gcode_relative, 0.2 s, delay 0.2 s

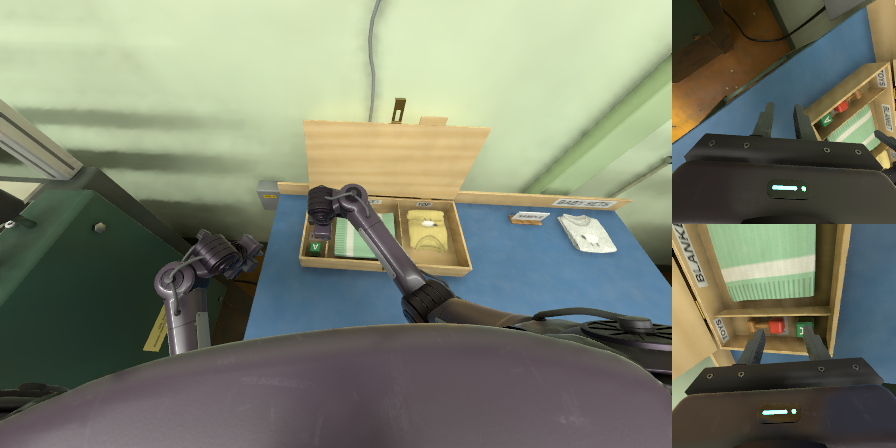R 512 -12 147, 23 -4 -97, -96 18 -24, 54. L 422 208 163, 37 -7 -93, 64 -70 31, 28. Base. Head -6 57. Camera 124 -6 783, 53 -5 -84, -10 -100 0

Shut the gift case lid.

T1 G91 G1 X0.1 Y-2.9 Z1.8
T2 G91 G1 X0.0 Y-0.4 Z0.1
